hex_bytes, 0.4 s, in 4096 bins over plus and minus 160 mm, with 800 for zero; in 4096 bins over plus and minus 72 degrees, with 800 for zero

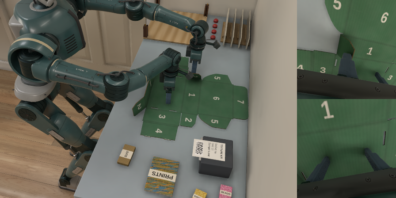R 94 981 970, 0 100 0, -11 0 -99, 90. L 210 924 1065, -2 99 -10, -18 -10 -98, 0. Base. Camera 995, 0 72 69, 100 0 0

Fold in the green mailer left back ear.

8008008008008008002E97CC9409DE7547F480EFFF800800800
